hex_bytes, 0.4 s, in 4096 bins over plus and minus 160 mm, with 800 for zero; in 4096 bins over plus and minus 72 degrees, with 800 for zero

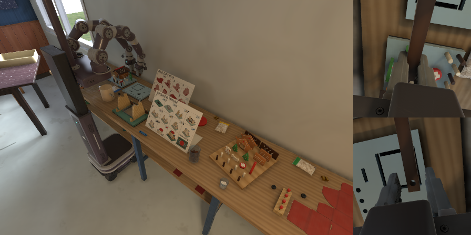R -362 834 1618, -24 95 20, 65 0 76, 36. L -448 837 1692, 0 100 0, -65 0 -76, 15. Base. Camera 993, 0 65 76, 100 0 0

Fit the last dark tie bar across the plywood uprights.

63B7785FD8017FD8039D18017FC801800800800FFF800800800
